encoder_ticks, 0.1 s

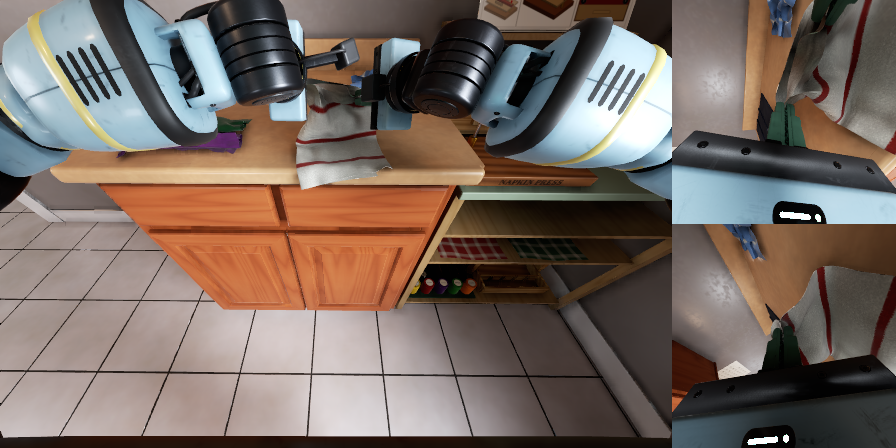R joints 131 32 -82 100 44 -55 -22, 694 -49 998, 83 38 -40, -43 -1 -90, 2. L joints 135 24 -83 100 36 -80 166, 687 65 1020, 92 -4 -39, -39 1 -92, 2. Torso joints 259. Base. Head 0 49. Camera 236 0 1157, 66 0 -75, 0 -100 0
3535,2407,1120,3188,2548,1421,1794,2,3585,2324,1102,3188,2452,1139,3935,2,259,0,0,2048,2048,2601

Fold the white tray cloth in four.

3522,2424,1120,3230,2497,1420,1820,5,3550,2324,1126,3232,2392,1093,3950,0,259,0,0,2048,2050,2601
